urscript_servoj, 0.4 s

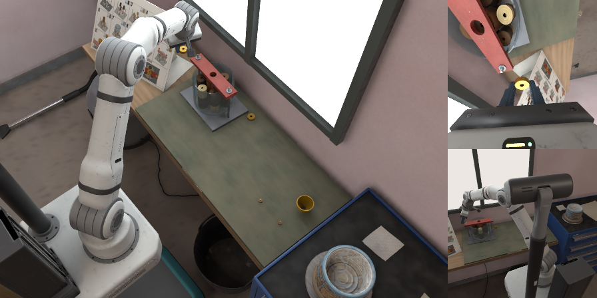R joints -29 35 82 19 46 -54, 627 370 245, 15 36 -92, -94 33 -3, 29. Torso joints 529. Base. Camera 8 -555 1285, 36 41 -84, 75 -66 0
servoj([-0.4987, 0.6110, 1.4310, 0.3385, 0.8093, -0.9434])
rq_move(187)
set_torso([0.529])
set_base([0.000, 0.000, 0.0000])

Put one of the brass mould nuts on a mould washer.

servoj([-0.4007, 0.8335, 0.9737, 0.4132, 1.2997, -1.5612])
rq_move(199)
